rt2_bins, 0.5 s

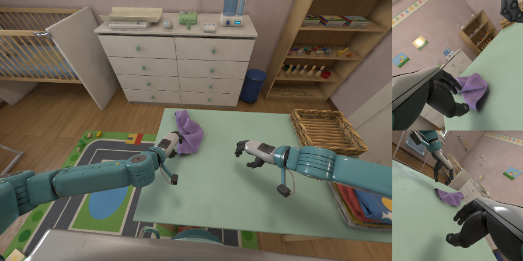R 404 -147 878, 15 15 -98, 67 71 21, 35, tips 15 22 125, 21 72 126, 4 72 125. L 448 112 852, 37 -9 -93, -90 22 -38, 36, tips 15 -21 125, 21 -72 125, 4 -72 125. Base. Camera 136 7 1374, 61 5 -79, 9 -100 0

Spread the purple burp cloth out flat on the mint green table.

0 130 118 129 128 129 141 163 128 128 128 128 128 128 128 128 128 138 116 96 123 110 141 161 128 128 128 128 128 128 128 128 128 128 128 128
